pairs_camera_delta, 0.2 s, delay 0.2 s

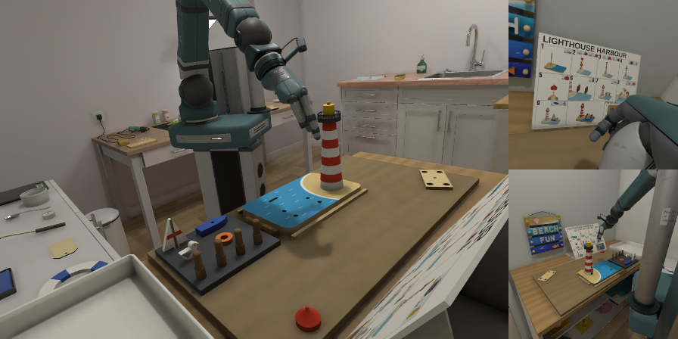R 114 -80 617, 48 82 32, 4 34 -94, 30, tips 15 16 124, 15 78 125, 6 44 74. Base. Camera 1239, -12 -93 -34

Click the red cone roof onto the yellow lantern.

position x=-18 y=+81 z=-61 rotation rx=-1.0 ry=-4.5 rz=+5.7 grip=-1 thumb thumb_x=+0 thumb_y=+0 thumb_z=+0 index index_x=+0 index_y=+0 index_z=+1 middle middle_x=-1 middle_y=+0 middle_z=+0 | base forward=+0 left=+0 turn_left=+0.0
